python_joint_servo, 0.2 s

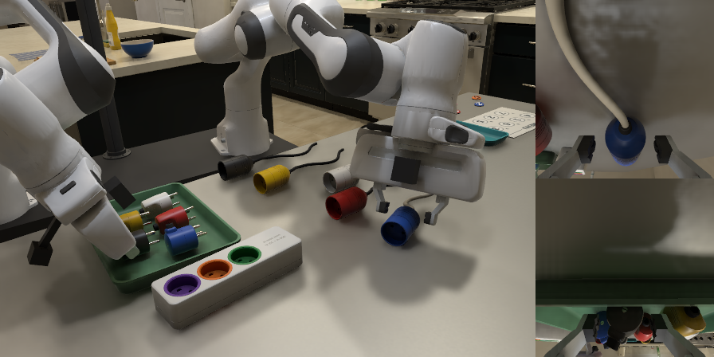R joints 6 29 6 104 32 47 -102, 698 -181 37, -1 44 -90, -100 -1 0, 54. L joints 11 64 -9 44 30 63 -71, 883 212 36, 15 -34 -93, 92 40 0, 62. Camera 1352 -289 400, -80 44 -41, 51 86 -6
right.servo_j([0.102, 0.503, 0.098, 1.813, 0.560, 0.829, -1.782])
right.gripper.move(0.054)
left.servo_j([0.184, 1.117, -0.153, 0.776, 0.526, 1.102, -1.232])
left.gripper.move(0.062)

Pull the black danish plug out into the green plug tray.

right.servo_j([0.093, 0.449, 0.093, 1.822, 0.545, 0.875, -1.764])
left.servo_j([0.186, 1.035, -0.156, 0.847, 0.520, 1.115, -1.235])
